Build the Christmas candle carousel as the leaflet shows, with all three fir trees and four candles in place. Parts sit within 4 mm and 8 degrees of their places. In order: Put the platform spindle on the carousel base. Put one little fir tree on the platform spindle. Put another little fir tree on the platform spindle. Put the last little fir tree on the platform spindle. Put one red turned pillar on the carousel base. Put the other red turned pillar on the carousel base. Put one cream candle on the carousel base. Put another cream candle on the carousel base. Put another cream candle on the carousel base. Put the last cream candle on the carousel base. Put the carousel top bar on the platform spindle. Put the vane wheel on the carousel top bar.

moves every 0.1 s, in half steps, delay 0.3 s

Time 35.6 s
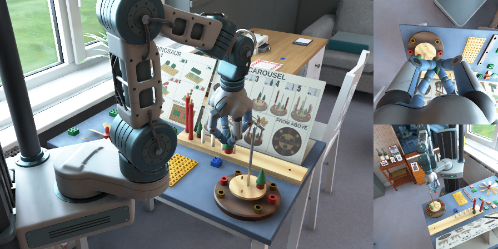C530 R531634463503599510475491596009t500488656i515500656m500517657r486500656e476539418

R539586504503522497500t500509495i488502493m498483491r512502494
R529572505503516497500t499510494i486502492m498481490r513502493
R518552503503510497500t499511494i485502492m498481489r514502492
R507530502i485502492m498480489r514502492
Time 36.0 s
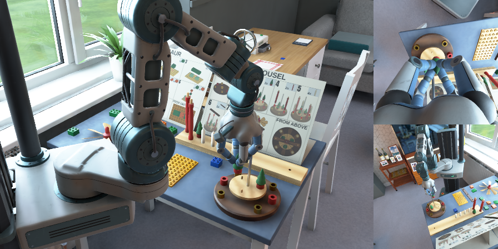C530 R538649460505599513493488599010t500488657i515500657m500517657r486500656e484540422

R503514501i486502492m498480489r514502492
R501506502t499509496i488502494m498483491r511502494
Rt500507497i491502496m498486493r509502496
R500502500i491502496m498485492r509502496
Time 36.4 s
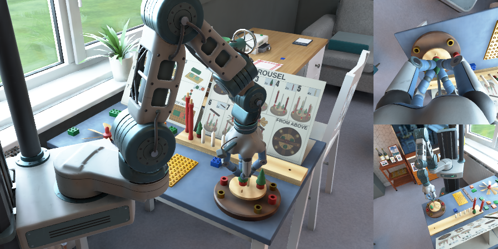C530 R542659460507599514499486599009t500488656i515500656m500517657r486500656e494542427

Ri491502496m498485492r509502496
R500500500i491502495m498485492r509502495
Ri491502495m498485492r509502495
Ri491502496m498484492r509502495
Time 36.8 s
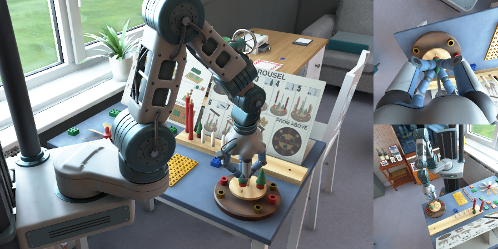C530 R542660460507599514499486599010t500488657i515500657m500517657r486500657e494542427

Ri491502496m498484492r509502495
R500502500i491502496m498484492r509502495
R497504499i491502495m498484491r509502495
R497508497i491502495m498484491r509502495
R499508496i491503495m498484491r509502495
R499508496i492503496m498484492r509503496
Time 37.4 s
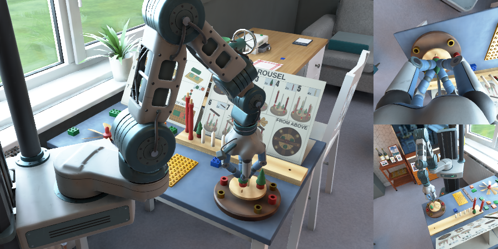C530 R542660460507599514499486599010t500488657i515500657m500517657r486500656e494542427

R499508498t499507496i492503496m498484492r509503496
R499508498t499507496i492503496m498484491r509503495
R500510500t499507496i492503496m498484491r509503495
R500510500t499507496i492503496m498484491r509503495
